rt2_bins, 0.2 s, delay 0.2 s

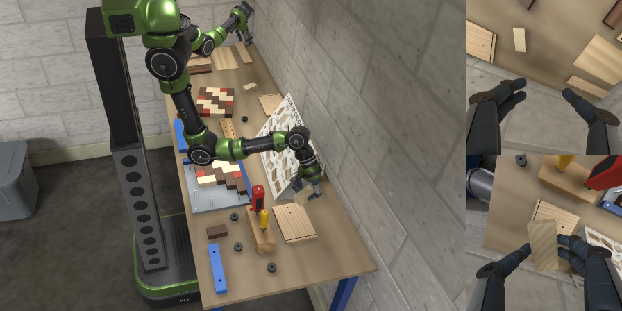R 501 -440 236, 0 1 -100, -46 89 1, 34, tips 0 -26 145, 12 26 146, -12 26 146. L 555 671 260, 23 9 -97, -36 93 0, 56, tips 0 37 146, 12 -36 146, -12 -36 146. Base. Camera 26 -1305 1345, 17 70 -69, 97 -23 0

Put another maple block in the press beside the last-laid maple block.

0 128 128 128 128 128 128 216 128 128 128 128 128 128 128 128 128 128 128 128 128 128 128 141 128 128 128 128 128 128 128 128 128 122 172 128
